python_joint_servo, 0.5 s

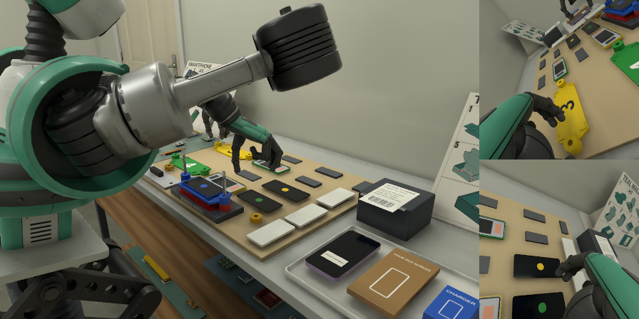R joints 125 36 -114 127 69 -91 124, 452 -107 105, 0 0 -100, 83 -56 0, 70, tips 15 4 124, 24 89 125, 7 89 125, -10 40 66, -21 39 60. L joints 85 41 -68 42 120 -84 -87, 628 290 58, 3 -17 -99, -13 98 -17, 50, tips 15 -14 124, 24 -80 126, 7 -79 125, -10 -41 66, -21 -39 59. Torso joints 192. Base. Camera -77 -699 437, 59 72 -37, 77 -64 -3
right.servo_j([2.187, 0.625, -1.985, 2.211, 1.204, -1.594, 2.160])
right.gripper.move(0.070)
right.move_thumb(0.015, 0.004, 0.124)
right.move_index(0.024, 0.089, 0.125)
right.move_middle(0.007, 0.089, 0.125)
right.move_ring(-0.010, 0.040, 0.066)
right.move_little(-0.021, 0.039, 0.060)
left.servo_j([1.484, 0.713, -1.189, 0.727, 2.099, -1.470, -1.518])
left.gripper.move(0.050)
left.move_thumb(0.015, -0.014, 0.124)
left.move_index(0.024, -0.080, 0.126)
left.move_middle(0.007, -0.079, 0.125)
left.move_ring(-0.010, -0.041, 0.066)
left.move_little(-0.021, -0.039, 0.059)
torso.move(0.192)
base.move(0.000, 0.000, 0.000)

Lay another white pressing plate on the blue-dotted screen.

right.servo_j([2.117, 0.614, -2.023, 1.955, 1.243, -1.670, 2.278])
right.move_little(-0.021, 0.039, 0.059)
left.servo_j([1.482, 0.711, -1.189, 0.724, 2.099, -1.470, -1.520])
left.move_middle(0.006, -0.079, 0.126)
